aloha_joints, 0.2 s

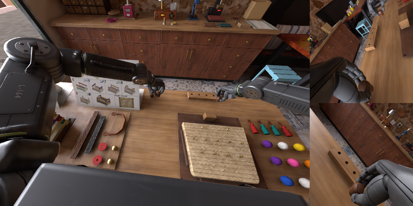R joints 103 68 -122 102 71 -35 30, 548 -332 107, 1 -1 -100, 97 25 0, 21, tips 13 22 105, 19 55 106, 3 55 105, -11 48 103, -23 49 92. L joints 102 30 -120 101 73 -31 36, 538 25 119, 1 -1 -100, -67 74 -1, 21, tips 13 -22 104, 17 -56 105, 3 -56 105, -11 -50 102, -24 -51 92. Torso joints 711. Base. Camera 128 6 573, 59 6 -80, 10 -99 0
[1.782, 0.519, -2.091, 1.762, 1.266, -0.541, 0.631, 0.26, 0.013, -0.022, 0.104, 0.017, -0.056, 0.105, 0.003, -0.056, 0.105, -0.011, -0.050, 0.102, -0.024, -0.051, 0.092, 1.794, 1.194, -2.126, 1.780, 1.239, -0.615, 0.527, 0.26, 0.013, 0.022, 0.105, 0.019, 0.055, 0.106, 0.003, 0.055, 0.105, -0.011, 0.048, 0.103, -0.023, 0.049, 0.092, 0.711, 0.000, 0.000, 0.000]

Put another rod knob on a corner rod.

[1.884, 0.795, -2.132, 1.947, 1.481, -0.550, 0.270, 0.07, 0.014, -0.034, 0.101, 0.018, -0.049, 0.103, 0.003, -0.052, 0.104, -0.011, -0.050, 0.102, -0.023, -0.051, 0.092, 1.831, 1.230, -2.101, 2.027, 1.244, -0.670, 0.455, 0.07, 0.015, 0.035, 0.101, 0.018, 0.044, 0.103, 0.003, 0.053, 0.104, -0.011, 0.048, 0.103, -0.023, 0.049, 0.092, 0.711, 0.000, 0.000, 0.000]
